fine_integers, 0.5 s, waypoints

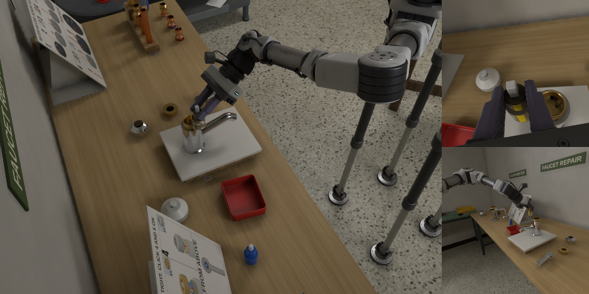R 809 -95 224, 79 12 -60, 15 -99 1, 23. Base. Camera 1055 677 1068, -23 -59 -78, -91 41 -4
80897,-9495,22433,-27463,-2185,-13801,2337,0,0,0

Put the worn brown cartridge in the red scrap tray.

76322,7209,12442,-24336,-8368,-12479,115,-1,-3,-2
